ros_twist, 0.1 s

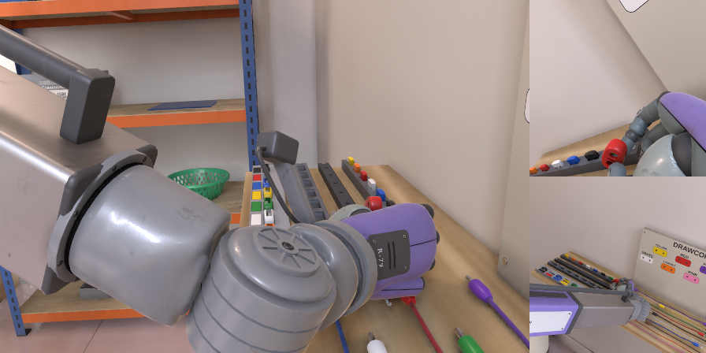R 751 169 50, -22 95 -24, 97 23 0, 0, tips 18 37 103, 19 60 104, 7 33 77, -8 30 70, -17 31 62. Base. Camera 740 -242 212, -22 94 -28, 98 21 -5

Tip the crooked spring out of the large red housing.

twist: {linear: {x: 0.000, y: -0.003, z: 0.006}, angular: {x: -0.33, y: -0.02, z: 0.01}}
gripper: {position: 0.000}
thumb: {thumb_x: 0.000, thumb_y: 0.000, thumb_z: 0.000}
index: {index_x: 0.000, index_y: 0.000, index_z: 0.000}
middle: {middle_x: 0.000, middle_y: 0.002, middle_z: -0.019}
ring: {ring_x: 0.004, ring_y: 0.001, ring_z: -0.012}
little: {little_x: 0.000, little_y: 0.000, little_z: 0.000}
cmd_vel: {linear: {x: 0.000, y: 0.000}, angular: {z: 0.00}}
